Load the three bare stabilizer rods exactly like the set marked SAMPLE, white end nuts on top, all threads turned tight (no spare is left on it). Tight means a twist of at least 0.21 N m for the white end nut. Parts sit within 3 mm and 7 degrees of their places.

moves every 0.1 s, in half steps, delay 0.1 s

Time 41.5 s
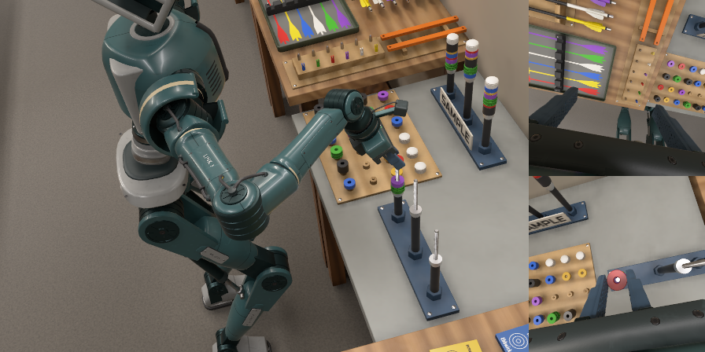C545 R528766508547588510521500402028e453720446 L504719670500600500521500402110e431683681

R500554500
R500556500
R500546500
R500528500
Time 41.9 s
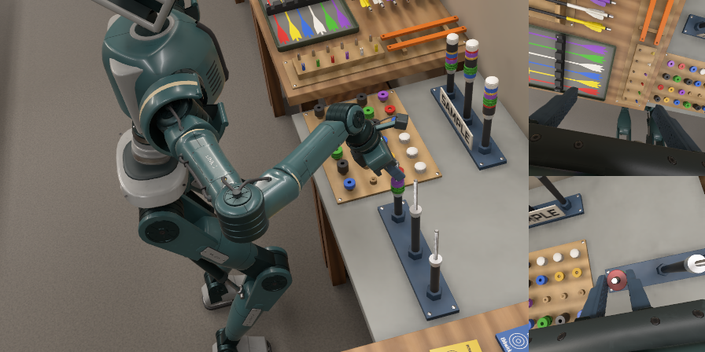C545 R528775508547588510521500402028e453722446 L504719670500600500521500402110e431683681

R500512500500500500516
hold
R500500500
hold
hold
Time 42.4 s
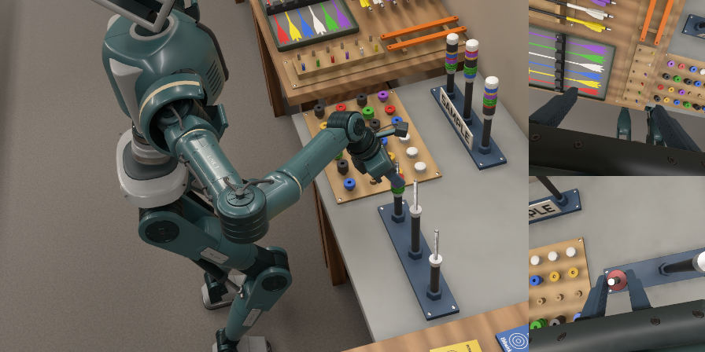C545 R528779508547588510522500402028e453723446 L504719670500600500521500402110e431683681

hold
hold
hold
hold
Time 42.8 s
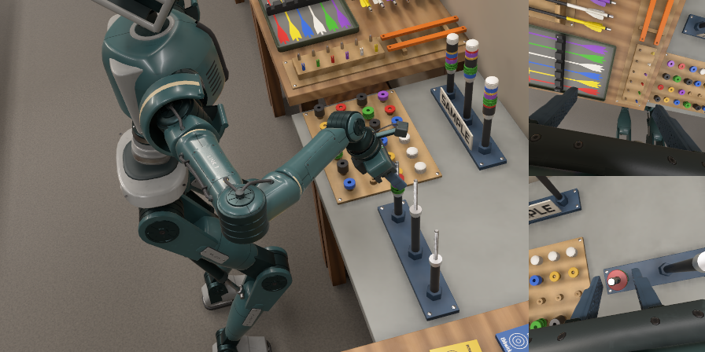C545 R528779508547588510522500402044e453723446 L504719670500600500521500402110e431683681

hold
R487498496
R473494495
R453494497
R440502505
